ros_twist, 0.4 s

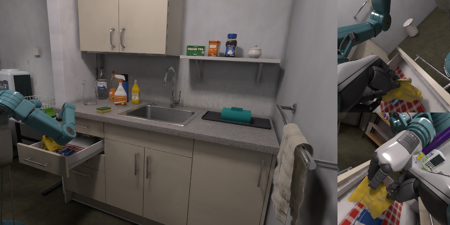R 498 -72 175, -2 7 -100, 9 99 7, 0, tips 16 38 125, 27 48 125, 4 52 126. L 431 -66 175, 2 1 -100, 9 100 1, 0, tips 13 -36 125, 20 -50 126, 4 -53 126. Base. Camera -589 -1199 706, 93 27 -25, 29 -96 5

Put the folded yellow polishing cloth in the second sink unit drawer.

right_twist: {linear: {x: 0.026, y: 0.068, z: -0.014}, angular: {x: 0.32, y: -0.03, z: 0.00}}
right_gripper: {position: 0.000}
right_thumb: {thumb_x: 0.000, thumb_y: 0.000, thumb_z: 0.000}
right_index: {index_x: 0.000, index_y: 0.000, index_z: 0.000}
right_middle: {middle_x: 0.000, middle_y: 0.000, middle_z: 0.000}
left_twist: {linear: {x: 0.027, y: 0.067, z: -0.015}, angular: {x: 0.34, y: -0.04, z: 0.00}}
left_gripper: {position: 0.000}
left_thumb: {thumb_x: 0.000, thumb_y: 0.000, thumb_z: 0.000}
left_index: {index_x: 0.000, index_y: 0.000, index_z: 0.000}
left_middle: {middle_x: 0.000, middle_y: 0.000, middle_z: 0.000}
cmd_vel: {linear: {x: 0.000, y: 0.000}, angular: {z: 0.000}}
